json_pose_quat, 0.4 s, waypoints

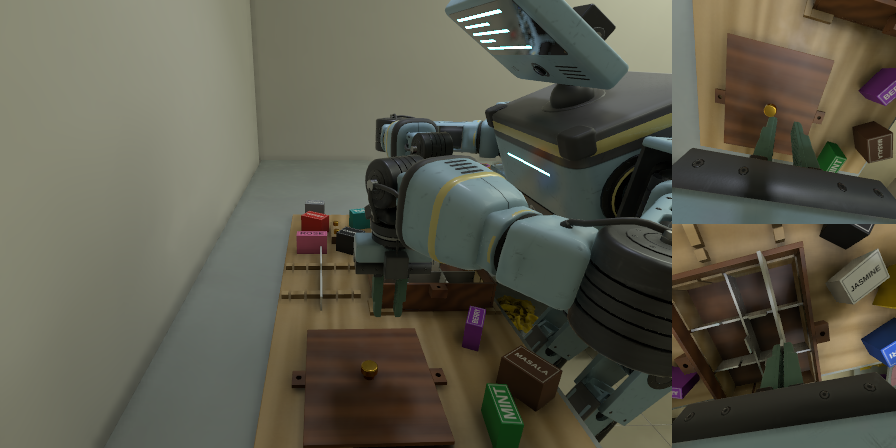R 320 -113 119, 1 -6 -100, 0 -100 6, 3. L 451 218 142, 0 -1 -100, -100 0 0, 21. Base. Camera 559 754 511, -4 -92 -39, -100 4 2
{"right": {"position": [0.320, -0.113, 0.119], "rotation": [0.029, 1.000, 0.001, 0.004], "gripper": 0.003}, "left": {"position": [0.451, 0.218, 0.142], "rotation": [0.001, 0.706, -0.708, 0.004], "gripper": 0.021}, "base": [0.000, 0.000, 0.000]}

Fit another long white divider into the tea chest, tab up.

{"right": {"position": [0.321, -0.112, 0.104], "rotation": [0.043, 0.999, 0.001, -0.001], "gripper": 0.004}}
